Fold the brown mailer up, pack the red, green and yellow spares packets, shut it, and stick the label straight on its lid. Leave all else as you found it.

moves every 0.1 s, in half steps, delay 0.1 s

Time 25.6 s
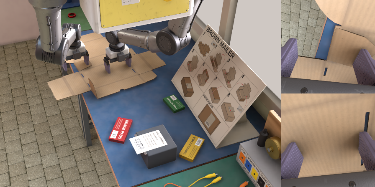C541 R474759597500600500588500547094e531687544 L425756598498600499588502547093e423683521

R543470568499498498460 L574484456499500498500
R555488582499500498468 L594510447501500497500
R556498583 L592522446501500497500
R551500584502500499500 L575544454
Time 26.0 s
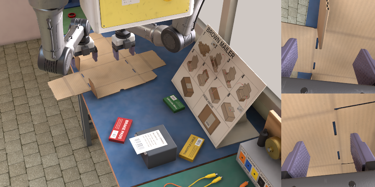C541 R482750609501600500588499547064e536687551 L439749590499600500588501547094e428687511

R551498584 L557560466
R554500584502500499500 L530550481502500499500
R549506580 L510530494
R538532568502500499500 L497516499
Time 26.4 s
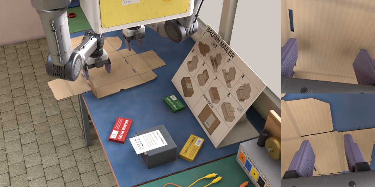C541 R494750628501600500588499547050e539683563 L452759582500600500588500547094e435688506

R527556549 L498512501
R514550522 L499514498
R502530503 L499518498
R496516497 L499520498
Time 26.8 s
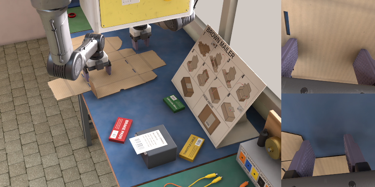C541 R500759639502600501588498547050e537678574 L451761582500600500588500547094e435688507

R496510497
R495504498
R493500495
R490500494
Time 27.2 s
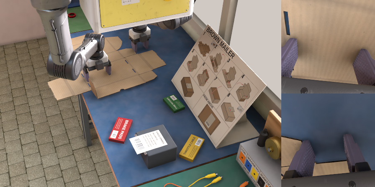C541 R499762638502600501588498547050e535677575 L451761582500600500588500547094e435688507

R489500492 L499520498500500500500
R486490492
R486478492498500501500
R485472490
